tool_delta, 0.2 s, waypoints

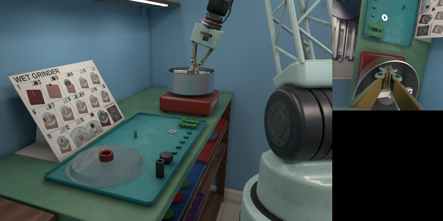R 117 232 1210, -31 94 12, -89 -33 32, 0. Base. Camera 408, 0 31 95, 100 0 0

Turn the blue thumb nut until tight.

R500504496501500500501 B500500500
